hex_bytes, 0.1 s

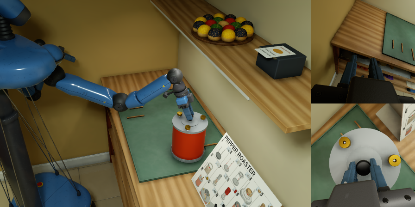R 180 904 1272, 37 92 -9, -25 0 -97, 30. L -536 902 1897, 80 54 25, 38 -13 -91, 28. Base. Camera 1156, 1 55 84, 100 -1 0

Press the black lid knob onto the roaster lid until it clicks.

7FD7FB81B800800800D6C800800800800800800B33800800800
